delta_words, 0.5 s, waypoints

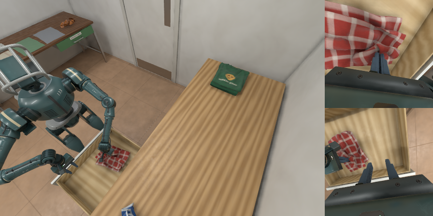R -614 988 222, 14 98 -10, -56 0 -83, 37. L -487 1168 388, -25 96 10, -89 -27 38, 2. Base. Camera 1902, -3 82 57, 100 4 0

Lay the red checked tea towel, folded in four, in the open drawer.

R right 0 L right 1 down 10 away 40 tipaway 2 ccw 1 tipleft 5 close 1 B500500500
